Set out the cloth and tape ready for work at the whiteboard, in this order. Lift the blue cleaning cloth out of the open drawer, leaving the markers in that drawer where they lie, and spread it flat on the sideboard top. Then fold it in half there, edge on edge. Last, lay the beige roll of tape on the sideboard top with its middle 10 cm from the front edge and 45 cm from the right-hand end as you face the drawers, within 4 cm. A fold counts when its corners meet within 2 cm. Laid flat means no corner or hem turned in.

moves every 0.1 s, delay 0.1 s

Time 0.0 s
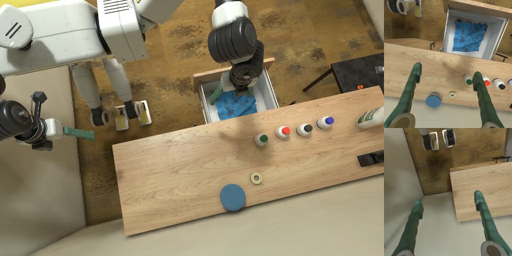C577 R394675279500600500598500522124e321595278 L529685322500600500598500522124e508596392

hold
L502504503500503500500e498498501
L506509507500507500494e495496503
L509515512500511500500e497498506
L512519516500515500496
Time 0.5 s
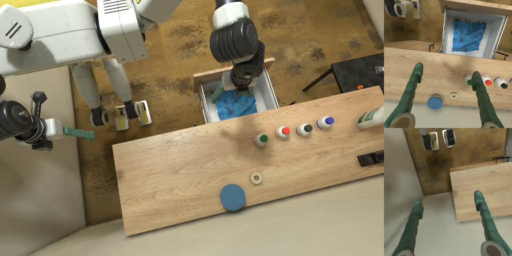C577 R394675279500600500598500522124e321595278 L530688323500600500599500515118e507595392

L514522518500517501500
L515524520500518500496
L515524519500518500500
L514523519501518500496
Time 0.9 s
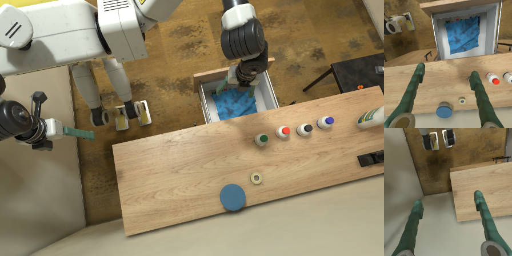C577 R394675279500600500598500522124e321595278 L536698331499600500599501489110e509598397

L514523519501518500500
L514523519500518500496
L515523519500517500500
L515523519500517500496
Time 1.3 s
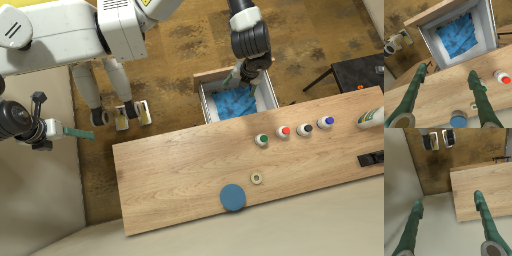C577 R394675279500600500598500522124e321595278 L542708340498600501593502463102e511602400

L514523519501518499500
L514523519501518499496
L515523519500518500500
L515523519500518500496
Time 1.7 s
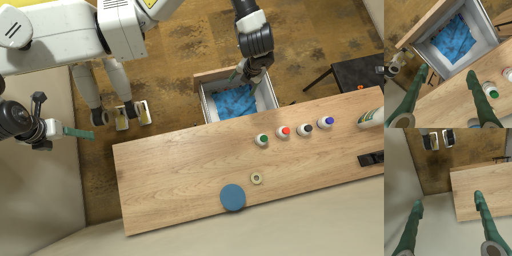C577 R394675279500600500598500522124e321595278 L550719349498600502578503437094e513606402

L514524519500518500500
L513526518501518500496
L513529517501518500500
L512532515500517499497
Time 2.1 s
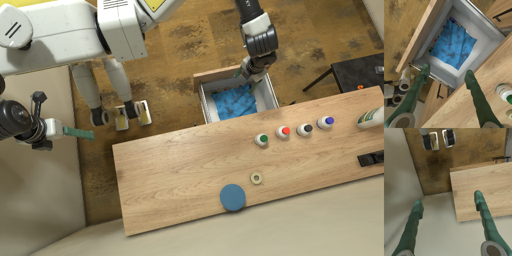C577 R394675279500600500598500522124e321595278 L555729356498600503560504420086e515609402

L510535514500515499500
L510538514500512499500
L509542512499509500500
L507546510499508500496
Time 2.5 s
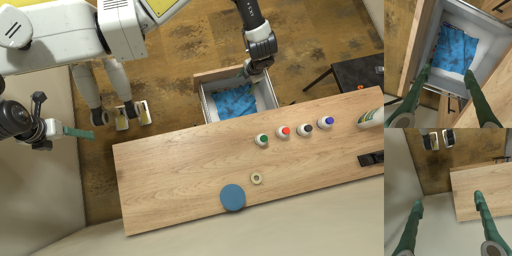C577 R394675279500600500598500522124e321595278 L559745362499600503543504410083e520616401

L506549509499508499500
L505551509499508499500
L505552508499507499500
L505553508499507499496
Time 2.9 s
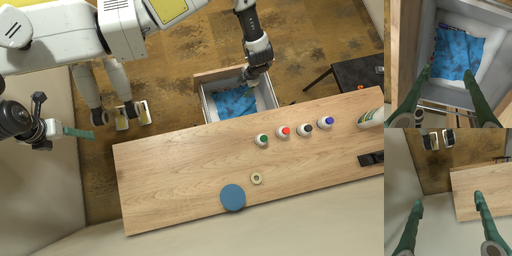C577 R394675279500600500598500522124e321595278 L562766366499600502531502405079e526629399

L505552507500508499500
L504550507500508499500
L504543506499506499500
L503533505499504499500
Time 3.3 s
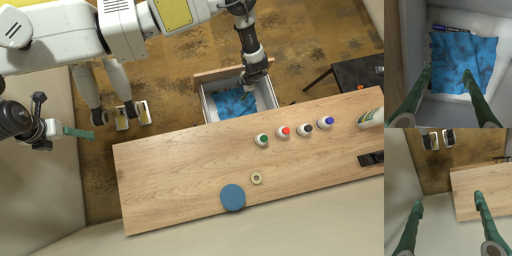C577 R394675279500600500598500522124e321595278 L564789369499600502520502402075e531646396

L502520503500503499500
hold
L500501500
hold
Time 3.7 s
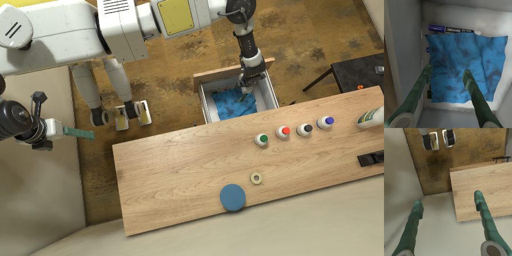C577 R394675279500600500598500522124e321595278 L565796370500600501517501401075e533654395

hold
L501501501
L501503501499500500500
L501505501
L501506501
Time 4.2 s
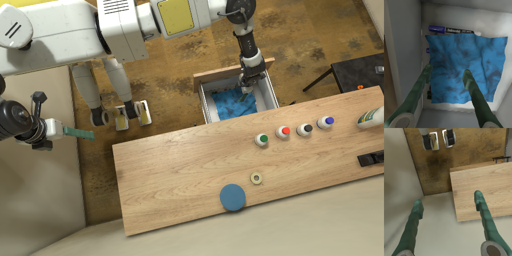C577 R394675279500600500598500522124e321595278 L565796370500600501517501401075e533654395

L501506500
L500506499
L500506499
L500506500
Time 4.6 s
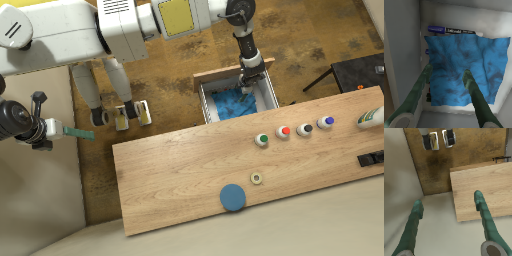C577 R394675279500600500598500522124e321595278 L565799370500600500517500401075e533656394

L500505500
L500505500
L500506500
L500506500
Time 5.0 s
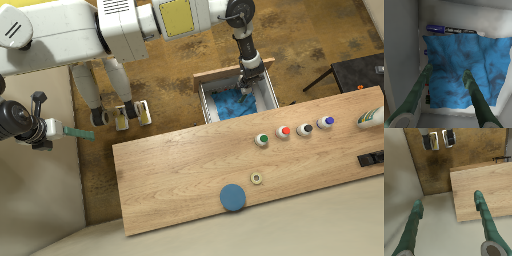C577 R394675279500600500598500522124e321595278 L565801370500600500517500401075e533659394

L500506500
L500506500
L500506500
L500505500
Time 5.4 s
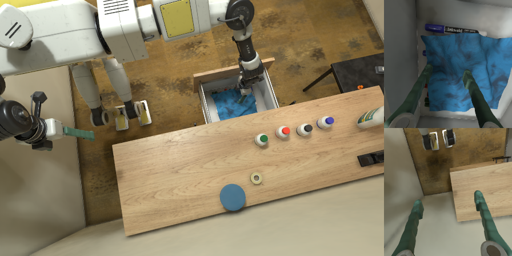C577 R394675279500600500598500522124e321595278 L565804370500600500517500401075e533661394

L500506500
L500506500
L500500500
hold
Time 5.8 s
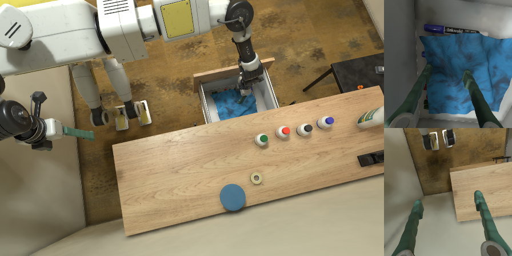C577 R394675279500600500598500522124e321595278 L565806370500600501517501401075e533663394

hold
hold
L499501500
hold
